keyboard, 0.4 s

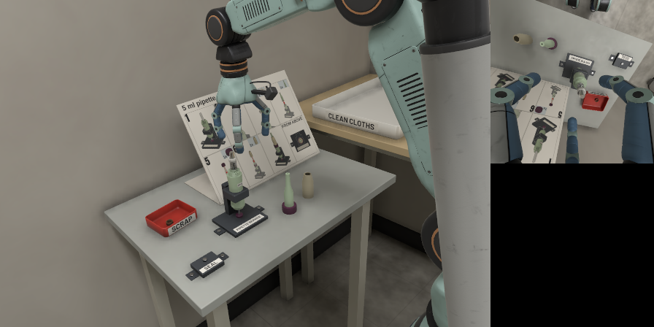R -44 360 835, 0 100 1, -89 0 -45, 99, tips 0 -62 147, 47 27 147, -49 28 147. Base. Camera 1351, -4 46 89, 100 10 0

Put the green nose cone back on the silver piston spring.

> d50 f6 w10 q20 x32 thumb 0 12 0 index -12 -7 0 middle 12 -7 0
